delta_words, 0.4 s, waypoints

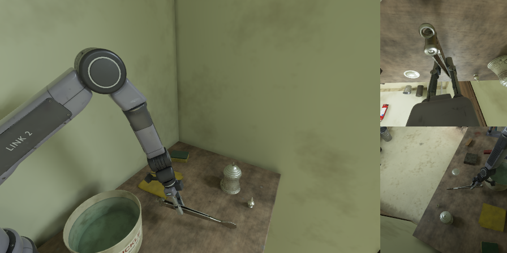R -33 506 417, 29 96 -5, 18 -1 98, 13. Camera 1478, 0 44 90, 100 0 0

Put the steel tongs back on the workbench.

R left 25 down 18 away 10 tipnear 3 cw 16 tipright 6 close 6
